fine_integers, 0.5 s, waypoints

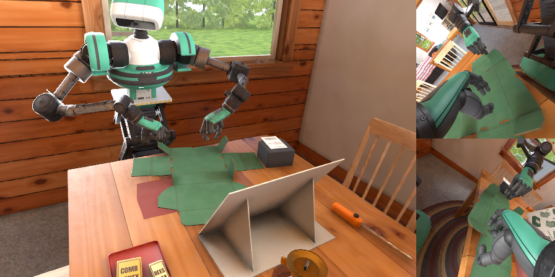R 373 -39 59, 4 8 -100, 27 96 9, 30, tips 16 16 107, 16 78 108, 6 44 82, -10 41 66, -22 39 59. L 473 176 96, 4 -6 -100, 19 98 -5, 26, tips 15 -25 124, 24 -68 125, 6 -66 125, -10 -40 65, -21 -39 59. Base. Camera 1427 -319 607, -80 40 -44, 43 90 4
37344,-3884,5879,4335,30791,1375,3035,1562,1590,10688,1602,7842,10752,620,4406,8249,-986,4066,6617,-2167,3911,5928,47305,17588,9610,2866,30822,-807,2645,1532,-2548,12399,2373,-6773,12517,603,-6614,12468,-1006,-4001,6548,-2121,-3901,5933,0,0,0

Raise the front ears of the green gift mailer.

37284,-3949,6103,4327,30842,1296,2991,1487,1603,10666,1566,7804,10722,604,4313,7477,-991,4053,6642,-2100,3902,6003,44892,26704,9314,4451,31169,-3321,2749,1535,-2609,12447,2400,-6814,12541,601,-6830,12534,-1056,-4004,6581,-2117,-3877,5914,10,11,3
